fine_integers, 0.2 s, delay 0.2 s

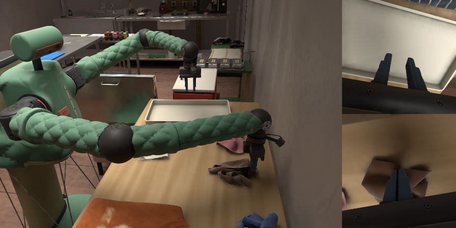R 1008 -272 50, -1 0 -100, -1 -100 0, 2. L 751 213 183, 0 0 -100, -100 0 0, 28. Base. Camera 799 -1165 746, -10 88 -46, 99 9 -4
100803,-27157,5016,31372,-102,-102,191,75098,21287,18286,22171,-22257,58,2800,0,0,0

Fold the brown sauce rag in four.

100203,-27021,7078,31371,-98,-93,0,75092,21295,18280,22177,-22262,45,2800,0,1,2
